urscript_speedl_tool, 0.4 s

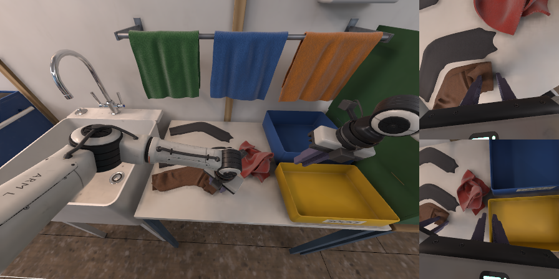R 320 398 289, -11 95 29, 96 17 -22, 18. L 31 557 279, -9 97 23, 79 21 -57, 42. Base. Head 0 45. Camera 1359, 0 71 71, 100 0 0

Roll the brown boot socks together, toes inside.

speedl(in_tool([0.000, 0.000, 0.000, 0.00, 0.00, 0.00]), a=5) # right
rq_move(220) # right
speedl(in_tool([-0.001, -0.023, 0.002, 0.00, 0.00, 0.00]), a=5) # left
rq_move(224) # left
set_base([0.000, 0.000, 0.000])
set_head([0.00, 0.00])
